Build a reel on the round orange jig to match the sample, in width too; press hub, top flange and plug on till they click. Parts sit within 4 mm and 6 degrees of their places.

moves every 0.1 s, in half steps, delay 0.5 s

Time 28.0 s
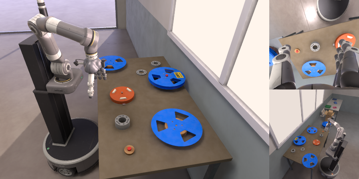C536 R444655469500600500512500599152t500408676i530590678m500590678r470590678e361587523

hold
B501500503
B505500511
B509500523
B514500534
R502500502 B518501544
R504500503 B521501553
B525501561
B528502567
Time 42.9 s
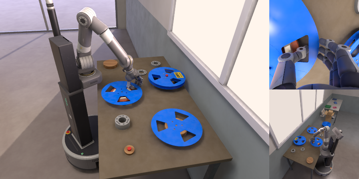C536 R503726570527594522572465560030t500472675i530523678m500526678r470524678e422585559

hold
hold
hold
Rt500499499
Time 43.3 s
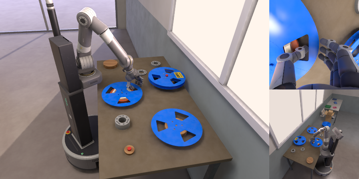C536 R503726570527594522572465560038t500469675i530528678m500530678r470528678e422585559

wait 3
R493476495t500490501i500510500m500508500r500510500e482490531
R489454494t500478501i500519500m500517500r500519500e468480563
R501444516498500502500t500473501i500526500m500524500r500526500e473482568
R520448544497500504500t500472500i500528500m500527499r500528500
R538466570497500506500t500480500i500521500m500521499r500521500
R548488594495500507500
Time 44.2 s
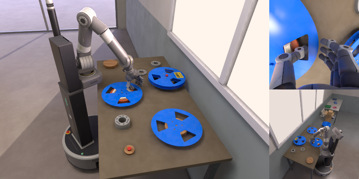C536 R503725570527594522572465560040t500468674i530529678m500532678r470529678e422585559

R554498605495500507500m500505500
R555500608495500507500
R554498605495502507500
R553498607495502507500
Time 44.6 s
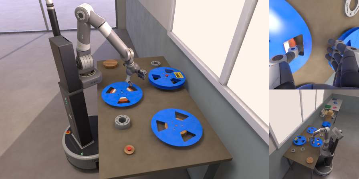C536 R505714576526594521573467560095t500440676i530558678m500558678r470558678e416581572

R554500605495502505500
R554500605495502505500
R553498607495500505500
R555498608495500507500
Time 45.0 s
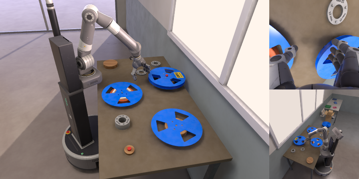C536 R516713599520597516575475561111t500432676i530566678m500567678r470566678e426583573

R556500606495500507500e578546543
R554500605495502505500e574552550
R554500605495502505500
R553500607495500505500
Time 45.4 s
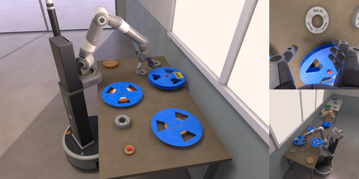C536 R528713622514598511577482561112t500432676i530566678m500567678r470566678e442589578

R552500603495500505500
R549500597495500505500
R547502588495500503500
R540506579497500504500
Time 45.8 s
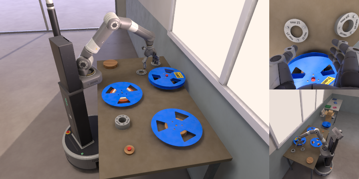C536 R538713643509599507578489561112t500432676i530566678m500567678r470566678e459599589

R536508568497502504500
R527520550
R515534529
R508524512
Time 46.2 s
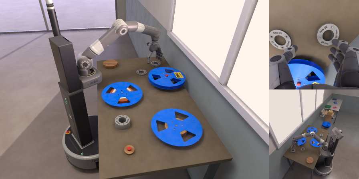C536 R550713668502600502579497561112t500432676i530566678m500567678r470566678e472615606

R504508503500500500500
hold
R500500498
hold
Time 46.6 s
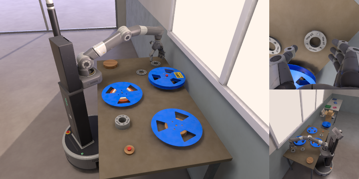C536 R556717681499600500580500560112t500432676i530566678m500567678r470566678e479633621

hold
hold
R500524500500498498500
R498546500
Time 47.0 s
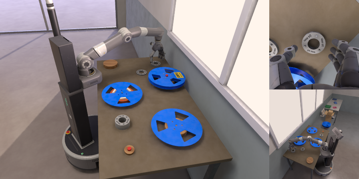C536 R557719682499600500580501560112t500432676i530566678m500567678r470566678e480637623

R500552500
R500542500
R500522500
hold
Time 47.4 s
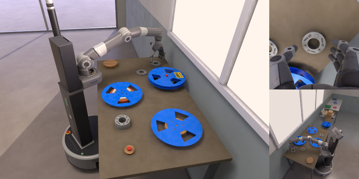C536 R557719682500600500580500561112t500432676i530566678m500567678r470566678e480636623

hold
hold
hold
hold
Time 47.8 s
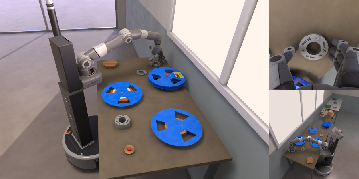C536 R557730682500600500579500561112t500432676i530566678m500567678r470566678e481639622

hold
Rt500512500i500492500m500491500r500491500
Rt500516500i500488500m500488500r500488500
Rt500513500i500488500m500488500r500488500
Rt500506500i500488500m500488500r500488500
Rt500497500i500499500m500496500r500499500
Rt500511500i500495500m500490500r500495500
Rt500525498i500491499m500485499r500491499
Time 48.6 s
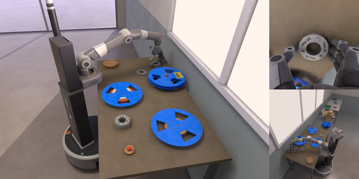C536 R557730682500600500579500561108t500434676i530565678m500565678r470564678e481639622

Rt500529497i500488499m500484499r500488499
Rt500532495i500482498m500475498r500483498
Rt500533494m500474498
Ri500482498
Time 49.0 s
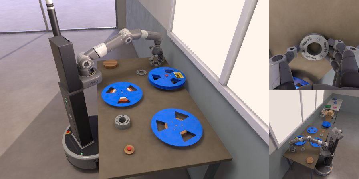C536 R557729682500600500579500561094t500440676i530552678m500557678r470551678e481639622

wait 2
R500476500
R498448500
R495418493e488466488
R488408479
R474430455500502500500
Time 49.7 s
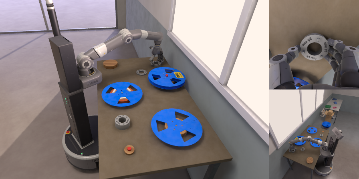C536 R557730682500600500579500561090t500444676i530550678m500557678r470548678e481639622

R459460436500504500500
R452480420500504502500
R445490411500504502500
R438496403500506502500
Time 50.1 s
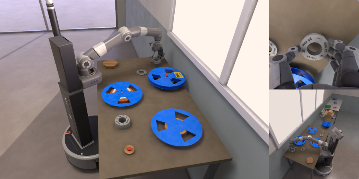C536 R556717681501600500579499561090t500444676i530550678m500557678r470548678e479634621

R437498399500506502500
R439500399500504502500e446442437
R439500401500504502500e443448443
R437498399498504502500e438452452
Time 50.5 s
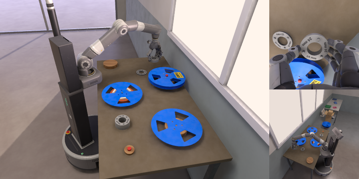C536 R547709666501600500581499559090t500444676i530550678m500557678r470548678e472616609

R437498401498504502500
R439500401500506502500
R441500402500506502500
R439498401500504502500
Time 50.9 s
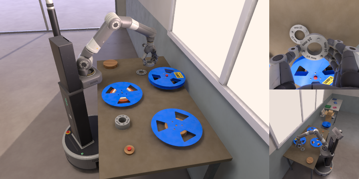C536 R534709643501600501583499556090t500444676i530550678m500557678r470548678e460601594

R439498401500504502500
R439500399500506502500
R441500402
R439498401498504502500
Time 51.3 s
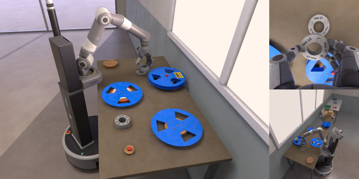C536 R520709621502600500585498553090t500444676i530550678m500557678r470548678e445590584

R439498401498506502500
R439500399
R439500399500504502500
R439500401500506502500
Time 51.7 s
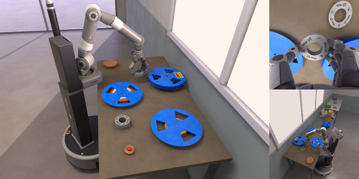C536 R507709599501600501587498550090t500444676i530550678m500557678r470548678e429584581

R439500401498506502500
R440506404498504502500
R444514408498504502500
R458524431498504502500
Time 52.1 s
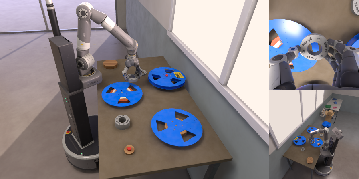C536 R494708577501600501588498547090t500444676i530550678m500557678r470548678e415580581

R478536463
R492534486
R498518498500500502500
R500502500
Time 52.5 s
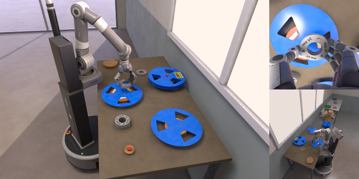C536 R481709555502600501590498544090t500444676i530550678m500557678r470548678e407580582

hold
hold
hold
hold
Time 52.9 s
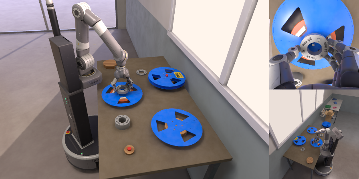C536 R476716548501600500590499543090t500444676i530550678m500557678r470548678e410580579

hold
R498510498
R495520495498502500500
R497522495
R498516500
R500514500
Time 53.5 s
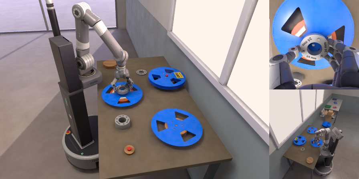C536 R476716548501600500590499543090t500444676i530550678m500557678r470548678e410580579

R500516500
R500516500
R500520500
R500520500
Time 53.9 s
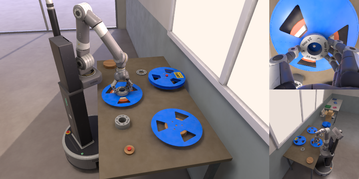C536 R476720547501600500591500542090t500444676i530550678m500557678r470548678e412580577

hold
hold
hold
hold
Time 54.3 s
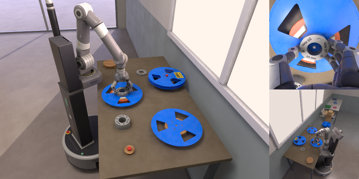C536 R476721547501600499591500542090t500444675i530549678m500557678r470548678e414580576

R498514500t500517499i500492500m500488500r500492500
R498508500t500501500i500499500m500500501r500499500
R498504500t500499500i500501500m500501500r500501500
R498500500t500498500i500503500m500503500r500503500
R498492500t500497500i500504500m500503500r500504500
R500484500t500493500i500511500m500507500r500512500
R500468500i500510500r500512500
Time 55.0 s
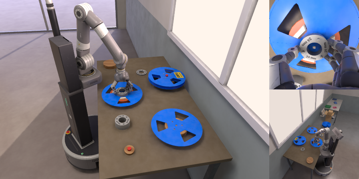C536 R476722547501600499591499542090t500443675i530549678m500557678r470548678e414581576

R500456500t500497501m500502500r500508500
R500454500m500497500
R500462500
R500478500
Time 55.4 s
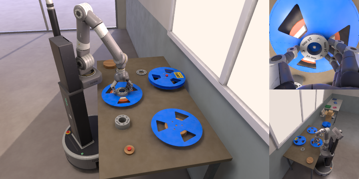C536 R475721547501600500591500542097t500440675i530553678m500560678r470551678e413581577

Rm500499500
hold
hold
hold
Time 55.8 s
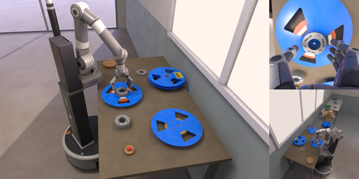C536 R475713547501600499591499542105t500435676i530562678m500564678r470561678e407580581

hold
hold
R500482498
R500464498
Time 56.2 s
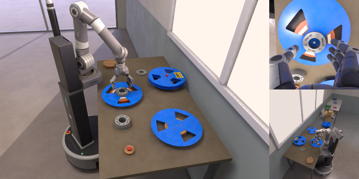C536 R475710547501600499591500542103t500436676i530562678m500562678r470561678e405579582

R500458500
R500466502
R500480500
hold
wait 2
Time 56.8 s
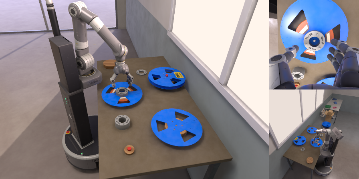C536 R475705547501600499591499542103t500436676i530562678m500562678r470561678e403579583

B496500496
B485500484
B470501467
B457502451
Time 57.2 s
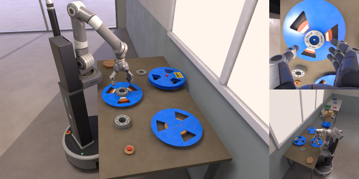C536 R475701547501600499591499542103t500436676i530562678m500562678r470561678e400579585

B449503442
B446503439
B447503442
R500500500 B454502449
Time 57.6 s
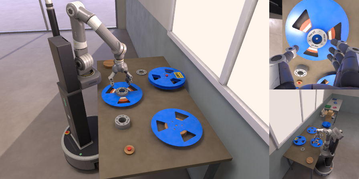C536 R471701542500600499592500539103t500436676i530562678m500562678r470561678e398579583

B465501462
R504500503500500502500 B480501478
B495500489
B507500486
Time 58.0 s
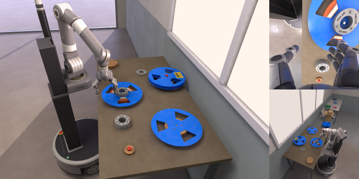C536 R449701518500600499597500524102t500436676i530562678m500562678r470561678e382579569

B516500471
B524499455
B530499443
B534499436
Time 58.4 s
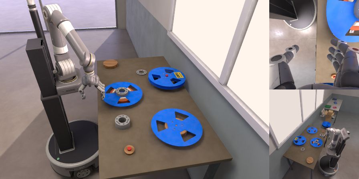C536 R428701501500600500599500512103t500436676i530562678m500562678r470561678e369579561

B535498433
B534498433
B530499442
R498500500 B525499453
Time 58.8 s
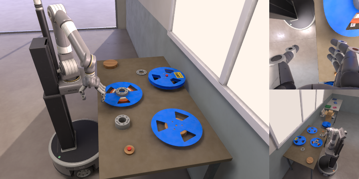C536 R430701497500600499600500502103t500436676i530562678m500562678r470561678e375579561

B518499465
R500500500 B509500482
hold
hold
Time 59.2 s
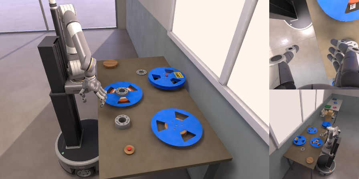C536 R432701487500600499598500482103t500436676i530562678m500562678r470561678e391579561

hold
R502500500
hold
hold
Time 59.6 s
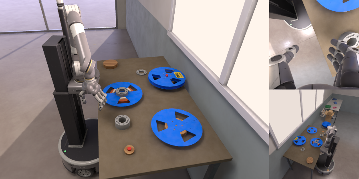C536 R432701482500600500596500473103t500436676i530562678m500562678r470561678e399579560

R502500498500502500500t500501500i500498500m500499500r500499500
R517502495500514498500t500510500i500490500m500491500r500490500
R534504492498528498500t500512500i500487500m500488500r500487500
R555506486497544495500t500511500i500487500m500488500r500488500
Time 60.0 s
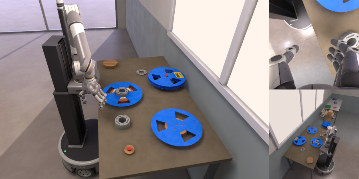C536 R432701483500600500596500474103t500436676i530562678m500562678r470561678e399579560

R570508482495558493500t500507500i500488500m500488500r500488500
R579508482495562493500t500505500i500488500m500488500r500488500
R579508480495564493500t500506500i500489500m500488500r500488500
R579508482493562493500t500511500i500495500m500495500r500495500
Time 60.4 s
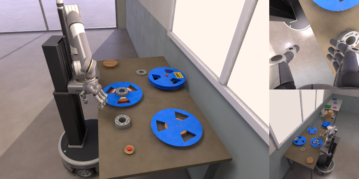C536 R435701482500600500594499466094t500440676i530556678m500557678r470556678e399579559

R577508482493560495500t500512500i500496500m500495500r500496500
R575506481493560495500t500502500i500498500m500498500
R574508483492560497500t500510498i500491499m500491499r500492499
R574508483492558497500t500501500i500500501m500499500r500499500
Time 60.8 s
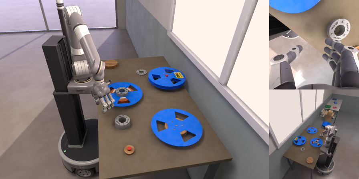C536 R450703478503600496571495430070t500449676i530541678m500542678r470541678e403580552

R577508482490560498500t500512498i500496499m500495499r500496499
R579508482490564498500t500501501i500503501m500502501r500503501
R583508481492566501500m500502500
R585510479492568501500e571534456
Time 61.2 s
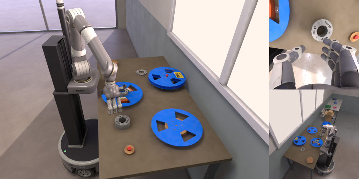C536 R467705474503599490531489406056t500457676i530536678m500537678r470536678e409581543

R588510477489570502500t500499500i500501500r500501500e579542458
R589510478491570504500
R589510478493570505500
R588510477493568505500
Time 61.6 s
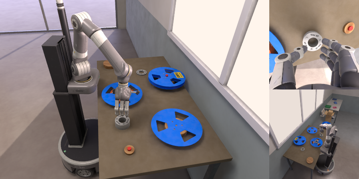C536 R484706470497599484484484403046t500464675i530534678m500534678r470534678e419585535

R581510478493564505500
R577510480495560505500
R569508480495554505500
R559508480497546506500
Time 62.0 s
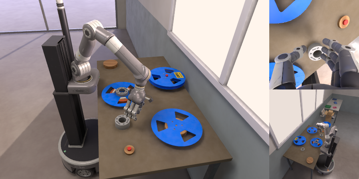C536 R504708466484597483437477425049t500463676i530536678m500535678r470535678e438594525

R552508483497542504500
R543514488499534504500
R532522490500526502500
R518520493500514500500
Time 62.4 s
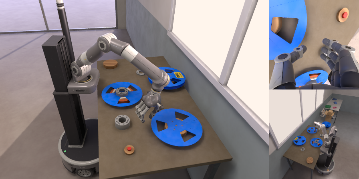C536 R519710462474596489413472460050t500463676i530536678m500536678r470535678e459612520

R505508497500504500500
hold
hold
hold
